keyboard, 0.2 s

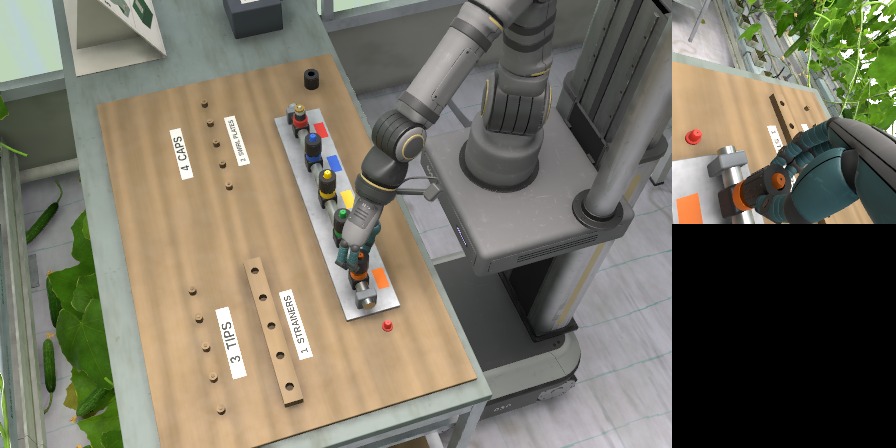R 38 1028 644, 0 100 0, -62 0 -79, 23, tips 13 21 105, 19 57 105, 5 56 106. Base. Camera 1135, 0 82 57, 100 0 0

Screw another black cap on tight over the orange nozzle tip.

> d1 f1 w1 e5 l1 x15
